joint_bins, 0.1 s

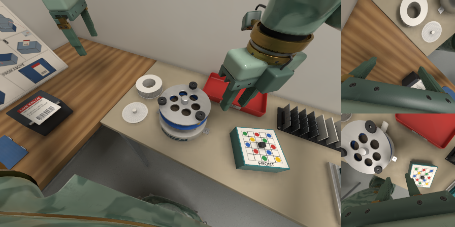R joints 109 23 -69 114 -131 139 9, 423 -64 183, -1 0 -100, 53 -85 -1, 37. L joints 123 63 -87 90 152 -139 13, 527 403 206, 0 0 -100, -94 -35 0, 110. Torso joints 189. Base. Head 17 56. Camera 204 21 409, 54 17 -83, 30 -95 0

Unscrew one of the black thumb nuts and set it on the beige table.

127 124 127 128 128 127 173 86 127 128 128 128 127 129 127 255 129 128 128 128 128 128
